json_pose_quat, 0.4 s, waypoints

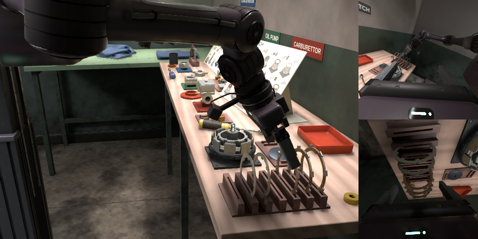R 572 -329 86, 47 0 -88, 1 100 0, 110. L 344 85 271, 27 -96 -7, -93 -28 25, 110. Base. Camera 284 -906 388, 12 93 -36, 99 -13 -1
{"right": {"position": [0.572, -0.329, 0.086], "rotation": [0.241, 0.004, 0.971, 0.001], "gripper": 0.110}, "left": {"position": [0.344, 0.085, 0.271], "rotation": [0.479, 0.634, -0.364, 0.486], "gripper": 0.110}, "base": [0.000, 0.000, 0.000]}

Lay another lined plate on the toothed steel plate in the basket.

{"right": {"position": [0.581, -0.329, 0.031], "rotation": [0.243, 0.004, 0.970, 0.003]}, "left": {"rotation": [0.480, 0.634, -0.364, 0.486]}}
